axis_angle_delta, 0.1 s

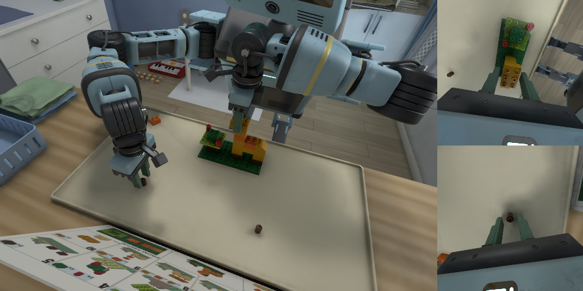R 597 -233 33, -1 0 -100, 100 -1 -1, 30. L 406 -31 143, 0 1 -100, -100 -1 0, 43. Base. Camera 888 47 552, -67 -18 -72, -32 94 6

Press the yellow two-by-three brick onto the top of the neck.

right position: 0.0 0.0 -0.8; rotation: -0.54 -0.77 0.34 0.2; gripper: 2.4
left position: 0.0 0.0 0.1; rotation: -0.37 0.91 -0.17 0.2; gripper: 4.4
base: 0.0 0.0 0.0
